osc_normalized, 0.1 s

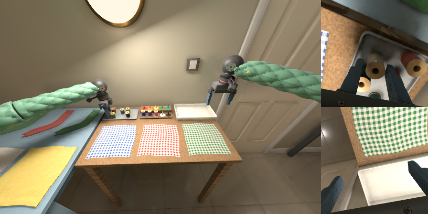R 656 -359 195, 0 0 -100, 0 100 0, 110. L 778 351 43, 0 0 -100, 99 16 0, 38. Base. Camera 150 -4 535, 81 -3 -58, -4 -100 0

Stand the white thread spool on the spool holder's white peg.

[0.000, 0.000, 0.000, 0.000, 0.000, 0.000, -1.00, 0.000, 0.000, 0.000, 0.000, -0.006, 0.000, 0.44, 0.000, 0.000, 0.000]
